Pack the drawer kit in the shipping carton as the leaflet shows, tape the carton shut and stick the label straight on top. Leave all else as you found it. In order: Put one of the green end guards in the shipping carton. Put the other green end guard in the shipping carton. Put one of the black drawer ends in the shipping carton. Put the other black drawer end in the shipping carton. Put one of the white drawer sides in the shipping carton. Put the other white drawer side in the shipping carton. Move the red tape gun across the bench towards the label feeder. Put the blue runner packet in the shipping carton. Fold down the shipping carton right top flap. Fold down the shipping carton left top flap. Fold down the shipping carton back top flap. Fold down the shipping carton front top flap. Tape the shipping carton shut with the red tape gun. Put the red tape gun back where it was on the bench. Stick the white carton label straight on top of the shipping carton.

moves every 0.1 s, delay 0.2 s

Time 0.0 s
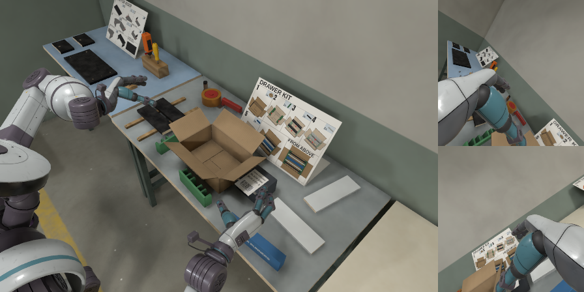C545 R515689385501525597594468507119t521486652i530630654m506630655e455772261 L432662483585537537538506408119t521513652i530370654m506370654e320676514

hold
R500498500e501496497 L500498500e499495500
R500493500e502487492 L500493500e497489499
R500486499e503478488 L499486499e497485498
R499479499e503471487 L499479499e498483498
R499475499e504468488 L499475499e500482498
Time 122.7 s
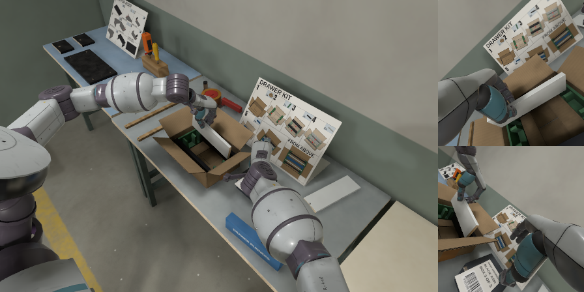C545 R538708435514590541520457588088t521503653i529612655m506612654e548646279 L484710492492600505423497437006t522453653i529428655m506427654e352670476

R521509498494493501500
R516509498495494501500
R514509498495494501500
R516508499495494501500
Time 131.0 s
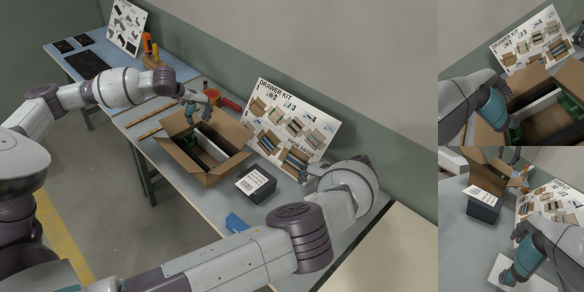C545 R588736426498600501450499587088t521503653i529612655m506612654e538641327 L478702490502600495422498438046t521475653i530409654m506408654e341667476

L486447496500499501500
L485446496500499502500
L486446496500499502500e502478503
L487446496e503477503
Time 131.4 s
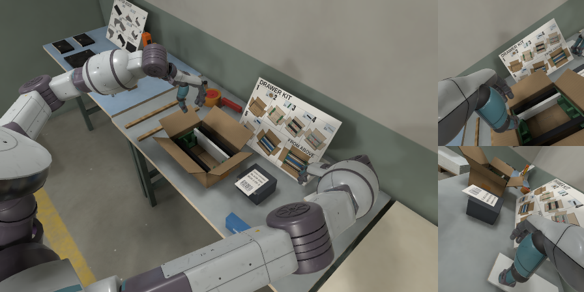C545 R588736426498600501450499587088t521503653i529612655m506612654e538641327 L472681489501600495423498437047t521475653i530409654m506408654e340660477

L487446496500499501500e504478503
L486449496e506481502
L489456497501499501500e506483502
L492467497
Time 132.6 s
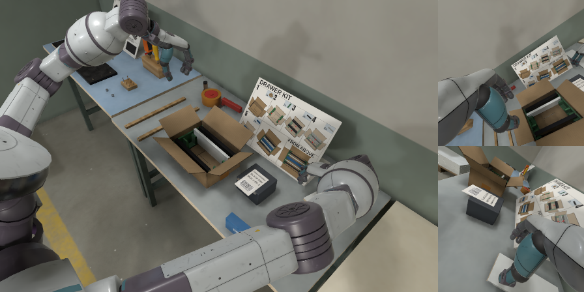C545 R588736426498600501450499587088t521503653i529612655m506612654e538641327 L462645486498600497424497435047t521475653i530409654m506408654e342646479

L503500498500500501500 B508477495
B508477495
B506484497
B505493499
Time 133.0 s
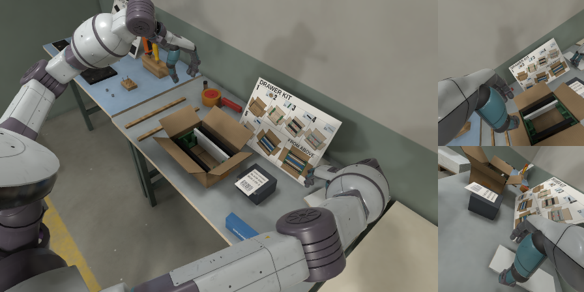C545 R595736420499600501451499587088t521503653i529612655m506612654e543641323 L470645482498600496423496436047t521475653i530409654m506408654e349646476

B513500500
B529501500
B544501500
B553499500
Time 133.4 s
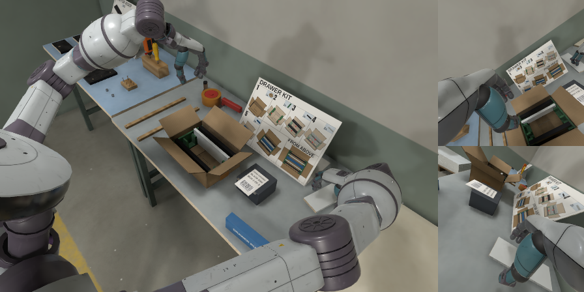C545 R600735419499600501452498588088t521503653i529612655m506612654e549641320 L475644481498600497423497436047t521475653i530409654m506408654e356646475

L511506503 B551498499
B541498499
B523499500
hold
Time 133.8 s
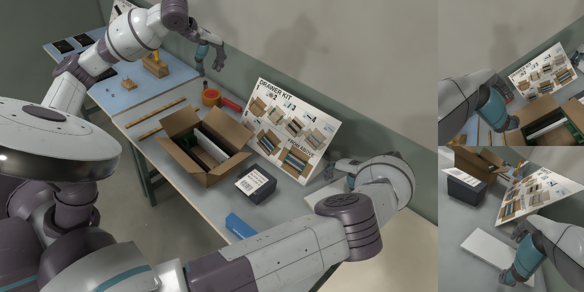C545 R618738432498600500452499588088t521503653i529612655m506612654e563641333 L494647495497600496423495436047t521475653i530409654m506408654e370646487

hold
hold
hold
hold
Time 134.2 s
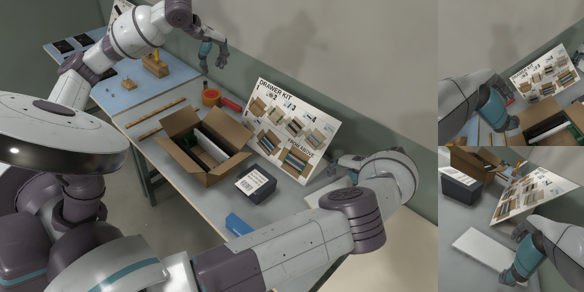C545 R618735434499600501452499587088t521503653i529612655m506612654e568641337 L493645496498600497423496436047t521475653i530409654m506408654e374646491

hold
hold
hold
hold
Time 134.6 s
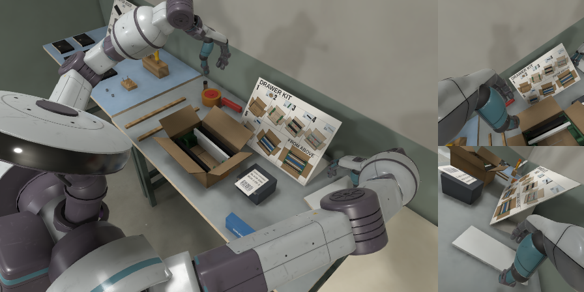C545 R619737434498600500452499588088t521503653i529612655m506612654e568641336 L495646497497600496423496436047t521475653i530409654m506408654e374646491

hold
R500507502
R498513504e500514500
R496515504e500518500
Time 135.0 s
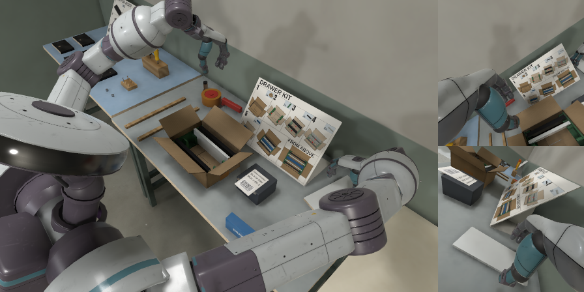C545 R619736434499600501452499588088t521503653i529612655m506612654e568641336 L494645496498600497423496436047t521475653i530409654m506408654e374646491

R497513503e500516500
R498506502
hold
R500500500
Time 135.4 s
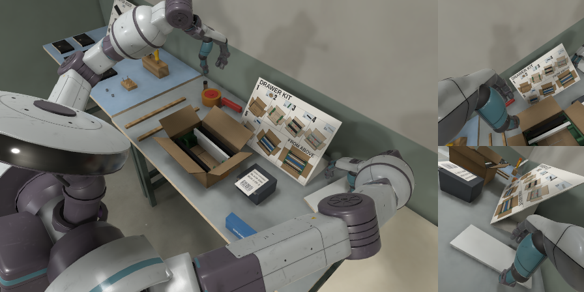C545 R618741436498600501452499588088t521503653i529612655m506612654e567646337 L494645496498600497423496436047t521475653i530409654m506408654e374646491

hold
R500501500 L500500500
R500501500
R501503500
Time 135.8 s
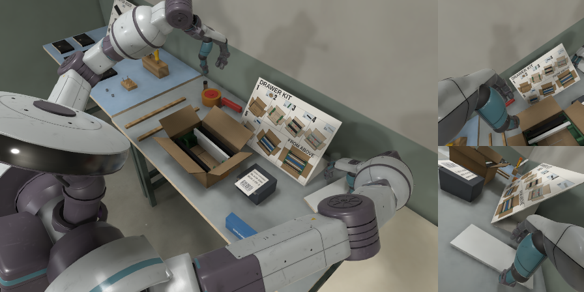C545 R618742436498600501452499588088t521503653i529612655m506612654e568647336 L494645496498600497423496436047t521475653i530409654m506408654e374646491

R502505500
R502506500e499511499
R502505499
R502506498
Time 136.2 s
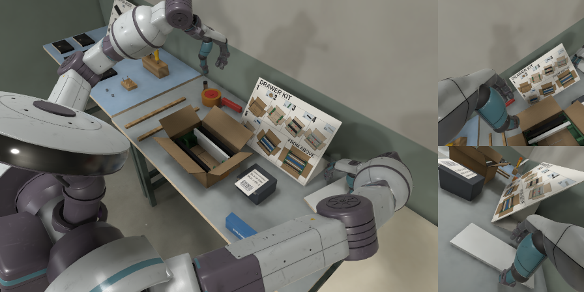C545 R618743436498600501452499587088t521503653i529612655m506612654e567648337 L494645496498600497423496436047t521475653i530409654m506408654e374646491

R501505500
R500505501
R500505500
R500506500
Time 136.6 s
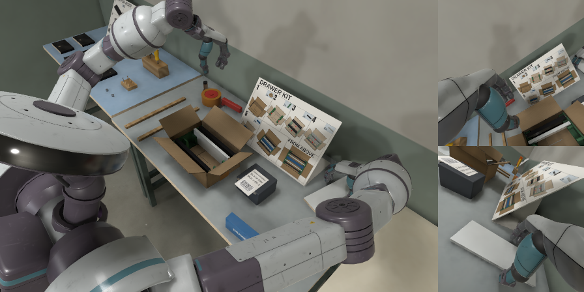C545 R619745435498600501452499587088t521503653i529612655m506612654e567652337 L494645496498600497423496436047t521475653i530409654m506408654e374646491

R500506500
R500506500
R500506500
R500506500
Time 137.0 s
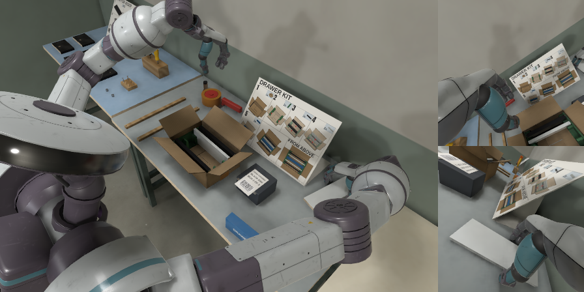C545 R619747435498600501452499588088t521503653i529612655m506612654e566654338 L494645496498600497423496436047t521475653i530409654m506408654e374646491

R500500500
hold
hold
hold
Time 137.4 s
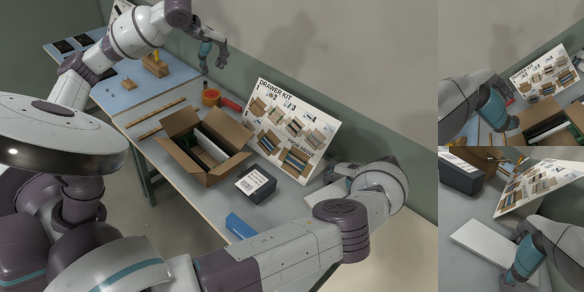C545 R619747435499600500452499588088t521503653i529612655m506612654e566654338 L494645496498600497423496436047t521475653i530409654m506408654e374646491

hold
hold
R500501500t500504500i500497500m500497500 L502500500
R500502500t500508500i500494500m500493500 L504500500
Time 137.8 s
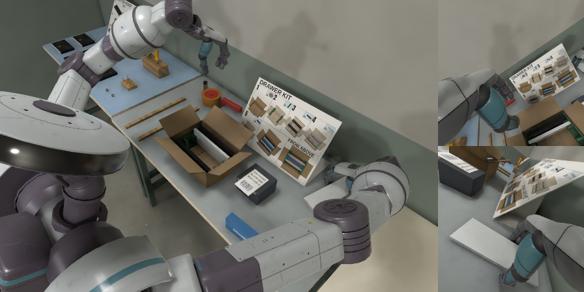C545 R619747435499600501452499588088t521503653i529612655m506612654e566654338 L494645496498600497423496436047t521475653i530409654m506408654e374646491

Rt500511500i500491500m500490500 L503500500500500499500
Rt500512500i501490500m500489500
Rt500501500i501500500m500499500
Rt501513500i500494500m500498500
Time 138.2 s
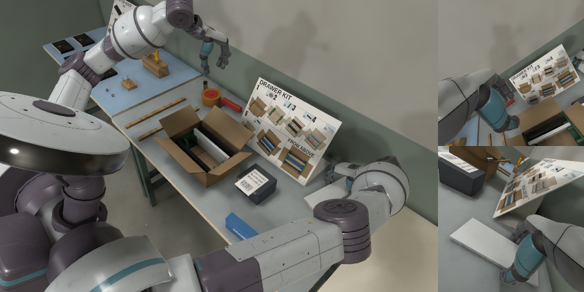C545 R619747435499600500452499588075t522509653i529604655m506604654e566654338 L495645496498600497423497436047t521475653i530409654m506408654e375646491

Rt502528498i499485499m500494499 L501500501
Rt503539494i499477497m500489498
hold
R499501501t503539492i500474496m500485497
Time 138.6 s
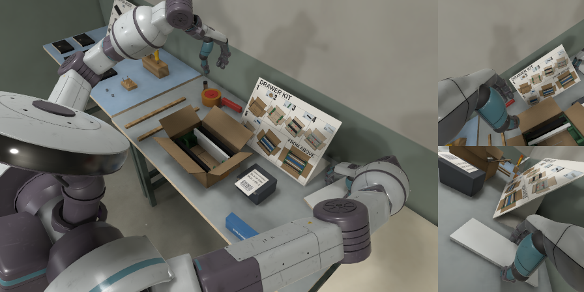C545 R619747435499600500452499588069t521513654i530602655m506602654e566654338 L495645496499600497423497436047t521475653i530409654m506408654e375646491

R499491500
R498479497502501500500
R497466489506504499500t502538492
R493461480509506499500t502537493i500475496m501486498
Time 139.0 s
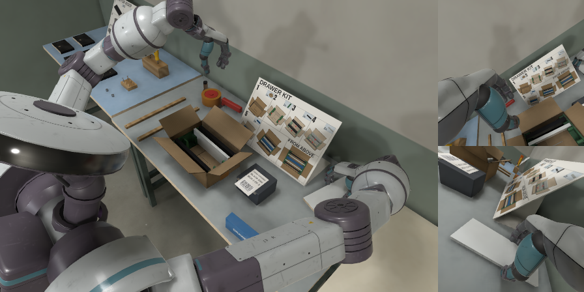C545 R618746435499600500452499587068t522514653i530602655m506602654e567653337 L495646496498600497423497436047t521475653i530409654m506408654e375646491

R489455473512508499500t502535493i500476496
R485452470515509498500t502534494i500477497m500487498
R479451473517510498500t502533495i499478497m500488498
R473453479517510498500t502532495i499479497
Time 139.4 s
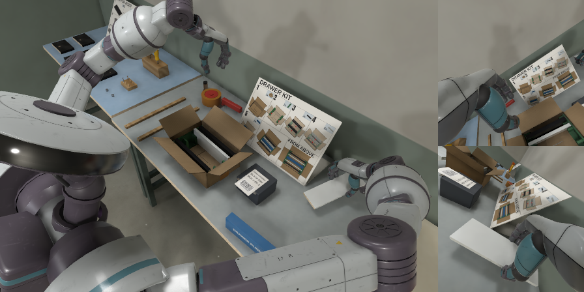C545 R615730428502599513459489591068t522514653i530601655m506602654e574638316 L495645496499600497423497436047t521475653i530409654m506408654e375646491

R466458491517510498500
R460463501517510498500i500480497
R454470510517510498500
R452473516517510498500
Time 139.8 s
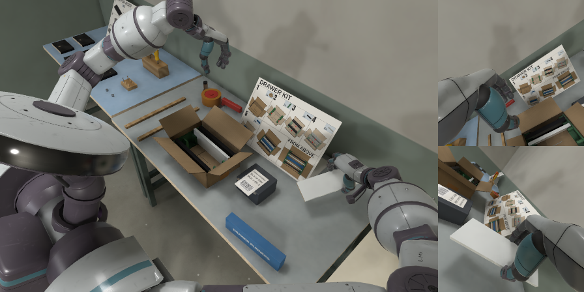C545 R604712423510593534472470591068t522513653i530601655m506602654e576627286 L495645496499600497423497436047t521475653i530409654m506408654e375646491

R451475520517510497500
R450476521517510497500
R449476521517510497500
R450477521517510497500
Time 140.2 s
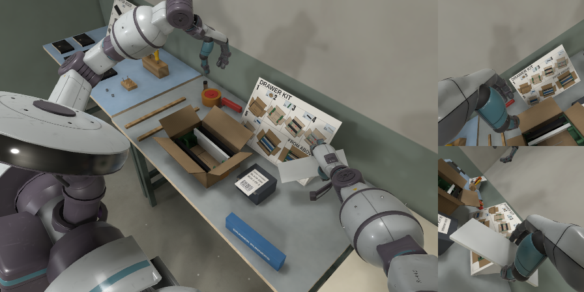C545 R586701430521583552483450585068t522513653i530601655m506602654e575626276 L495645496499600497423497436047t521475653i530409654m506408654e375646491

R450476522518510497500
R450477522518510497500e504526523
R450477522517510497500e503523533
R450477523517510497500e502522542
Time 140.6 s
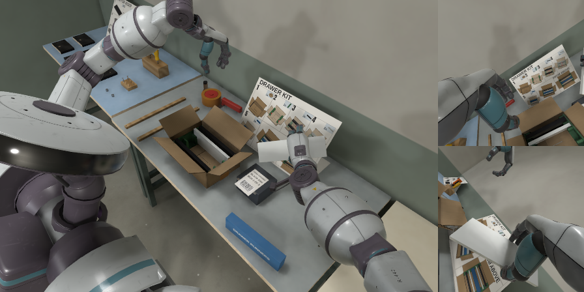C545 R566690439532568566492432573068t522513653i530601655m506602654e576632278 L495645496498600497423497436047t521475653i530409654m506408654e375646491

R449477524517511496500e500525552
R449479523517511496500e497527559
R449477524517511496500e493528564
R450477524517510496500e487529569
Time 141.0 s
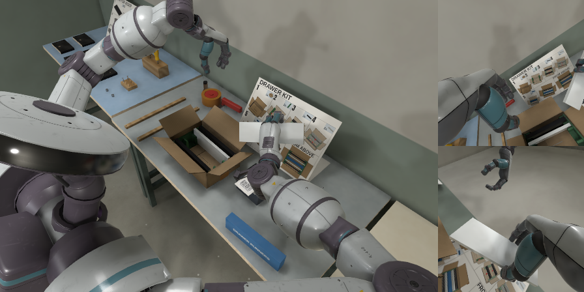C545 R547680449545550574499418557068t521513653i530601655m506602654e577640293 L495645496498600497423497436047t521475653i530409654m506408654e375646491

R450478527518511496500e482530574
R450481529518511496500e475531578
R451483534517511496500e467530581
R453486538517511496500e460530580
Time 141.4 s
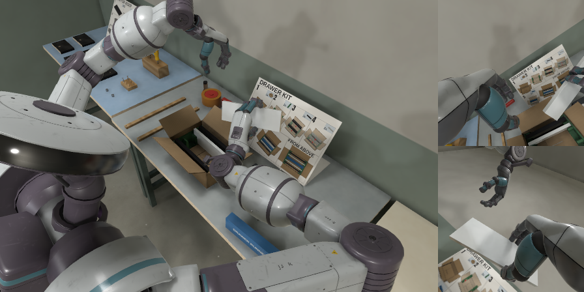C545 R528670458558531576502407536068t521513653i530601655m506602654e573651319 L495645496498600497423497436047t521475653i530409654m506408654e375646491

R456488543517511496500e453544573
R458491545517511496500e446561562
R465495540515510497500e446565546
R474496532512508497500e453548535
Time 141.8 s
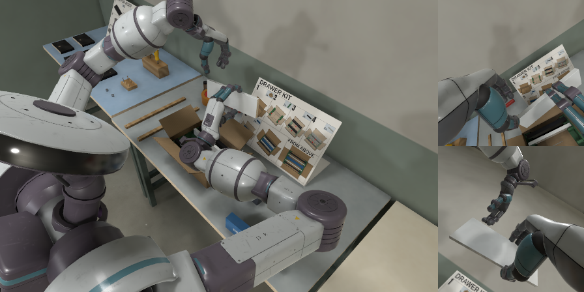C545 R511664474570511571501401514068t521513653i530601655m506601654e559664350 L495645496498600497423497436047t521475653i530409654m506408654e375646491

R485497520507504498500e472524520
R493499508503501498500
R499499501
hold
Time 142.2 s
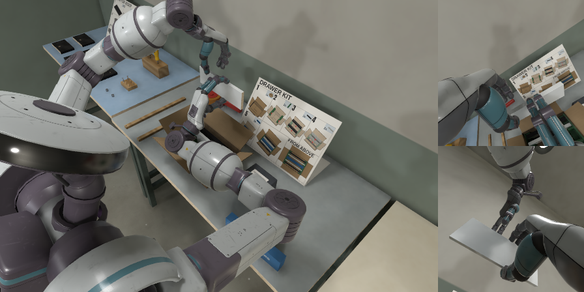C545 R502662485577500564499400501068t521513653i530601655m506601654e541684365 L495645497498600497423497436047t521475653i530409654m506408654e375646491

hold
R500500501 L494508501499496499500t500497500i500501500m500502500
L489515501498492498500t500495500i500503500m500504500
L489521500498493498500t500495500
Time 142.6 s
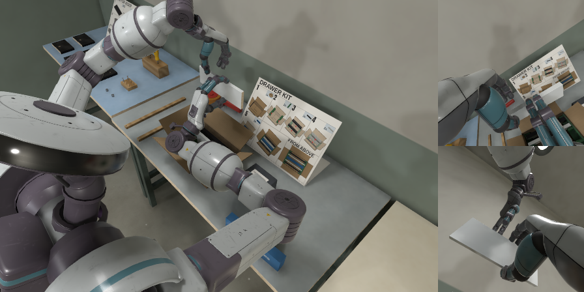C545 R502662484576499565498400501068t521513653i530601655m506601654e540684365 L495645496499600497423497436047t521475653i530409654m506408654e375646491

L494520499499496499500t500496500i500503500m500504500
L498514500t500496500i500503500m500504500
Li500503500m500504500
Lt500497500i500503500m500504500
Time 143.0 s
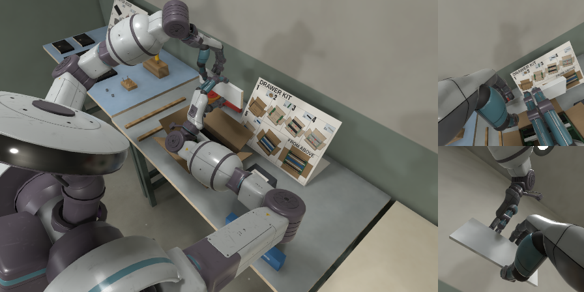C545 R502662485576499565498400501068t521513653i530601655m506601654e540684366 L492653496501600494429497430037t521470653i530412654m506413654e369649490

Lt500496500i500503500m500504500
Li500503500m500499500
Lt500496500i500503500
Lt500497500i500503500m500498500
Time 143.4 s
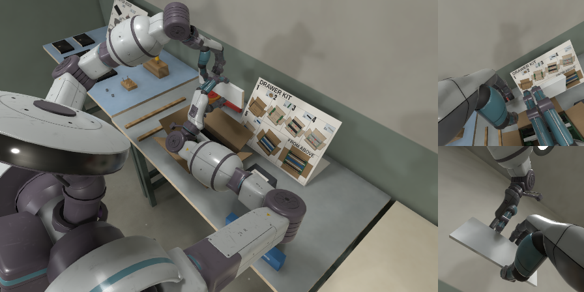C545 R502662485576499565498400501068t521513653i530601655m506601654e540684365 L492654496501600494429497430029t521466653i530416654m506417654e368649490

Lt500496500i500503500
Lt500496500i500498500
Lt500496500
Lt500496500
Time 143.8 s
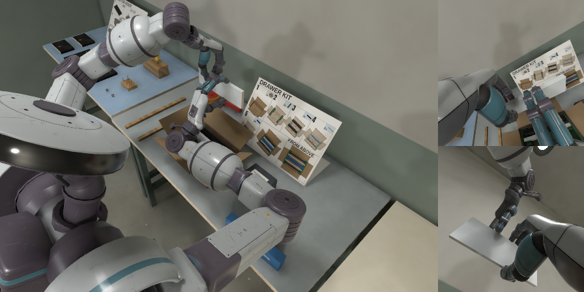C545 R502662485576499565498400501068t521513653i530601655m506601654e540684365 L492654496501600494429497430024t522461653i530418654m506415654e368649490

Lt500497500
Lt500497500i500499500
Lt500497500
Lt499497500i500499500
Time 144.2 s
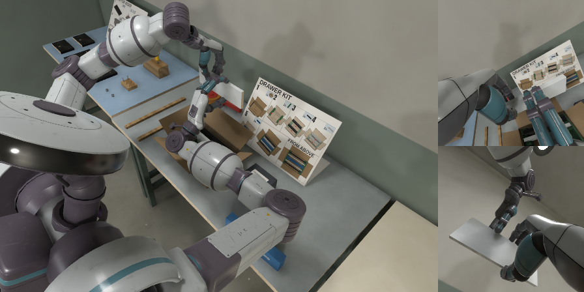C545 R502662485576499565498400501068t521513653i530601655m506601654e540684365 L492654496501600494429497430021t522457653i530416654m506415654e368649490

Lt499497500
Lt500497500i500499500
Lt500497500
Lt500497500
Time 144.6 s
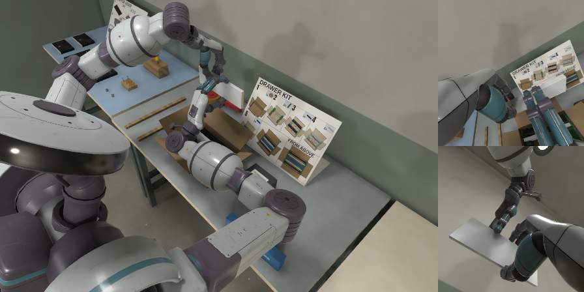C545 R502662485576499565498400501068t521513653i530601655m506601654e540684365 L492654496501600494429497430018t521453653i530415654m506415654e368649490

Lt500497500i500499500
Lt500498499i500502500m500501500
Lt501487495i499510498m500505499
Lt503475488i499518495m500510497
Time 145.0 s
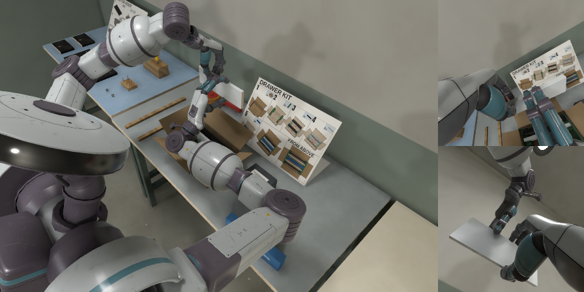C545 R502662485576499565498400501068t521513653i530601655m506601654e540684366 L492654496501600494429497430015t522450653i530414654m506415654e368649490

Lt504470485i500520494m501512496
hold
hold
Lm500511496
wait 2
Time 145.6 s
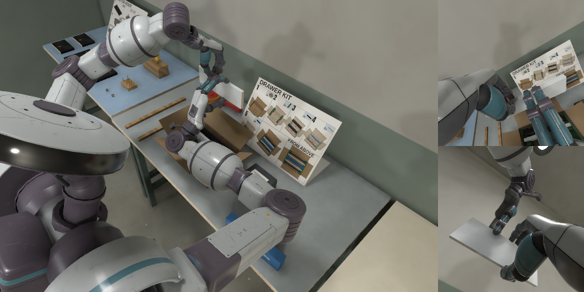C545 R502662485576499565498400501068t521513653i530601655m506601654e540684366 L492654496501600495429497430006t522445651i531419654m506417654e368649490

Rt501518498i500489499m500494499
Rt500502500i500499500m500499500
Rt500499500i500501500m500501500
hold
Rt500501500i500501500m500501500
Rt500499500i500501500m500501500
Rt500496500i500504500m500504500
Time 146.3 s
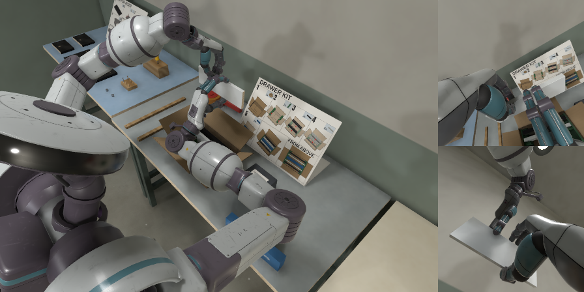C545 R502662485576499565498400501072t521511653i530603655m506603655e540684366 L492654496501600495429497430006t522445651i531419654m506417654e368649490

Rt500493500i500507500m500508500
Rm500506500 Li499519493
Rt500498500
R500500493
